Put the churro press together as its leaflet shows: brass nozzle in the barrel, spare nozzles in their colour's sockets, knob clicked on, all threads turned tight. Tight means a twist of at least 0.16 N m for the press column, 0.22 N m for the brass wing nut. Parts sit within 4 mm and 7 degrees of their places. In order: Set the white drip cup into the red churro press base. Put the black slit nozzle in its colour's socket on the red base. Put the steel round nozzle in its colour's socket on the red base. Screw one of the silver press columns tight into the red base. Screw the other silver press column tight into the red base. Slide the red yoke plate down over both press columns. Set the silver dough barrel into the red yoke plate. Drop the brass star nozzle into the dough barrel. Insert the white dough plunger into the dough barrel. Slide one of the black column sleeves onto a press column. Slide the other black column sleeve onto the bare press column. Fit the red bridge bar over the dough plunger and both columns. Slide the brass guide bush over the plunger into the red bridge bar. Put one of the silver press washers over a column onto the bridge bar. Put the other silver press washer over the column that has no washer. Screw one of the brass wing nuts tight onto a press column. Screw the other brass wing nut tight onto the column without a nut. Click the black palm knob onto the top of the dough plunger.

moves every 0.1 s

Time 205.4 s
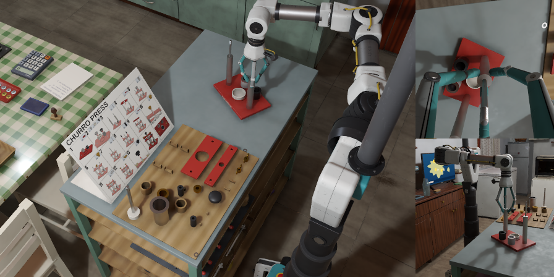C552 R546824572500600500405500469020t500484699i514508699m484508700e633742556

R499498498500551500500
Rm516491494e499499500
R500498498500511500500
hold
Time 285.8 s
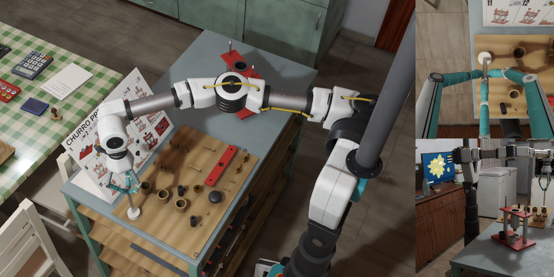C552 R437822448500600500587500550009t500490700i510506700m490506700e520744480

Rt500501500i499499500m501500500
Rt500506497i492495496m508495496
Rt500511495i484491492m515491493
Rt500515494i480488490m519489491
Rt500510497i486492494m513493495
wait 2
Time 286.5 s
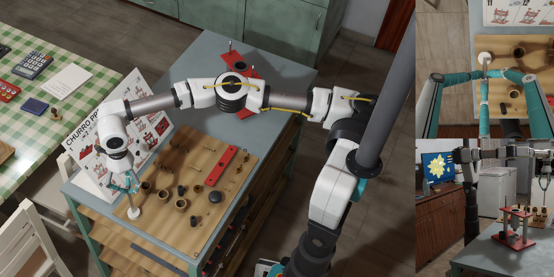C552 R437822448500600500587500550007t500491699i508505699m491505699e520744480

hold
R501490499
R502481500
R504471504
R509465510
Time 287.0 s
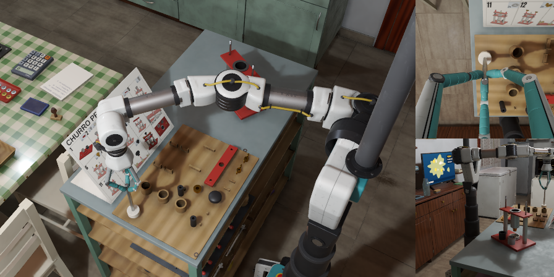C552 R437818448500600500587500550007t500491699i508505699m491505699e521741481

R519467524t500511496i485491494m516492494
R528470538t500512495i483490492m518491492
R536476550t500514494i481489491m519490491
R539478555m519490492
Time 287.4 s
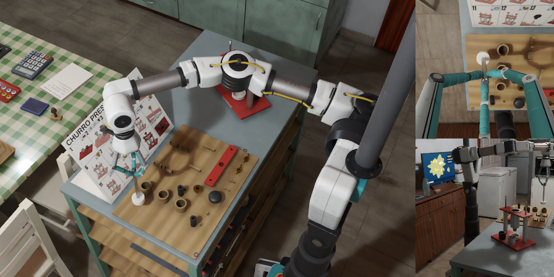C552 R444809458500600500587500550006t500492698i509505699m491505699e526734496

R540480556t500513495i480489491e534481561
R540481556
R540481556
R540482555
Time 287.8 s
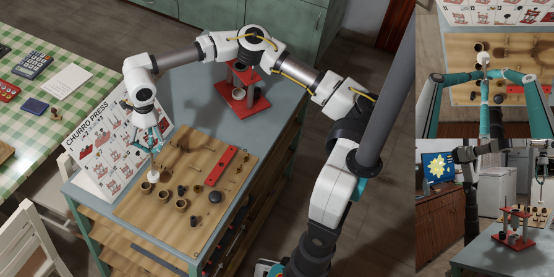C552 R457803477499600500587501550006t500492698i508505699m491505699e538728516

R540481555
R540481555
R540481555
R539481555
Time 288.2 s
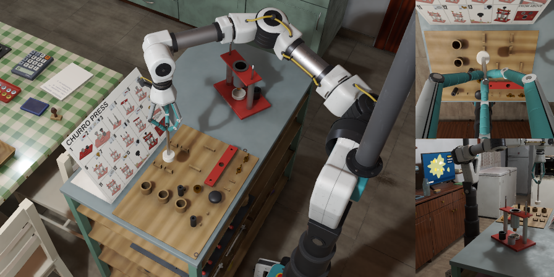C552 R470797495499600500587500550006t500492698i508505699m491505699e552725531

R539481555
R539481555
R539481556e546496528
R540481555e546496525
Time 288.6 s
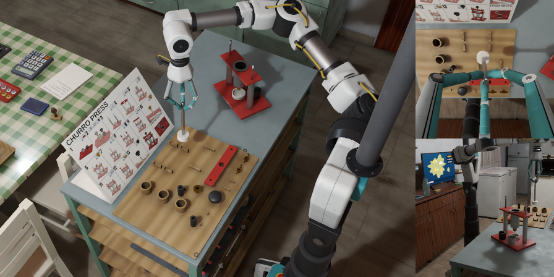C552 R482792514499600500587501549006t500492698i508505699m491505699e568723541

R540482555e547498523
R539481555e546498520
R539482555
R539481555
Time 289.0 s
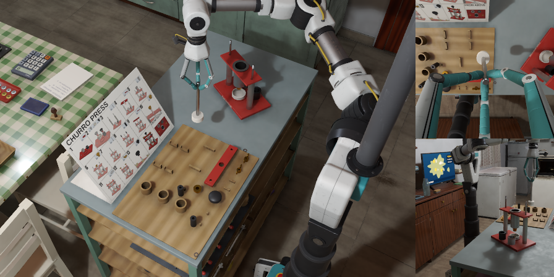C552 R495786533500600500587500550006t500492698i508505699m491505699e583722548

R539481555
R540481555
R539481555
R539481555
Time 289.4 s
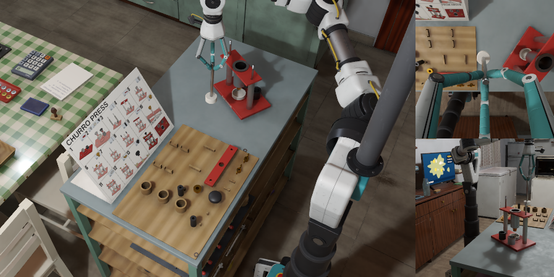C552 R508781551500600500587500550006t500492698i508505699m491505699e596723552

R539481555
R539480555e529500504
R540481555e526499503
R540481555e523498502
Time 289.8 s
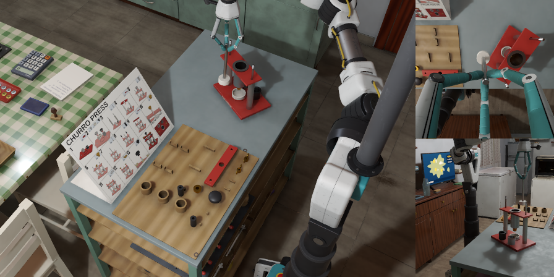C552 R521775570500600500587500550006t500492698i508505699m491505699e606723554

R538482553
R536485549
R528496539t500512496i479490491m520490491
R520507526
